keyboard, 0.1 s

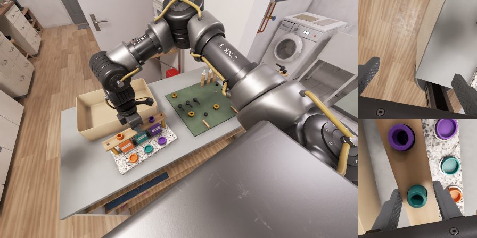R -186 481 314, 0 100 1, 60 0 -80, 47. L -561 337 117, 0 100 0, 83 0 56, 110. Base. Head -34 53. Camera 605, 0 80 60, 100 0 0

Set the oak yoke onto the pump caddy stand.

R> f1 z11
